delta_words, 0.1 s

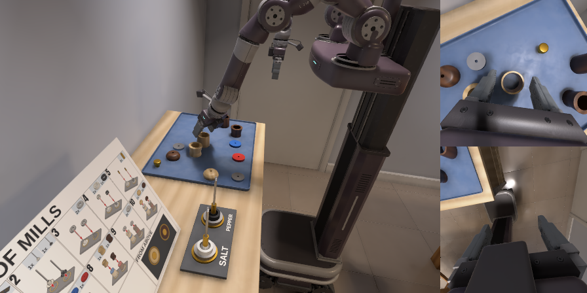R 287 367 1286, 0 100 -1, 16 0 99, 94. L -26 522 963, -33 86 38, 75 0 66, 67. Base. Camera 1431, 4 52 85, 100 -8 0

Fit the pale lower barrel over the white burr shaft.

R right 0 L down 14 tipaway 0 B500500500
